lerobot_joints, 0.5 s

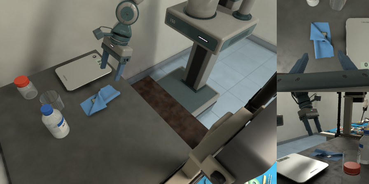R joints -16 39 -12 111 48 8 -43, 624 58 120, 41 3 -91, 9 -100 1, 76. Torso joints 528. Camera 839 505 588, -40 -50 -77, -80 60 2
{"j1.pos": -16.1, "j2.pos": 39.2, "j3.pos": -12.3, "j4.pos": 111.3, "j5.pos": 47.5, "j6.pos": 8.2, "j7.pos": -43.1, "grip.pos": 69, "t1.pos": 528.1}

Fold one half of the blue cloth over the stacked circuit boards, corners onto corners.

{"j1.pos": -20.4, "j2.pos": 44.5, "j3.pos": -17.4, "j4.pos": 103.8, "j5.pos": 41.8, "j6.pos": 16.7, "j7.pos": -43.1, "grip.pos": 50, "t1.pos": 528.0}
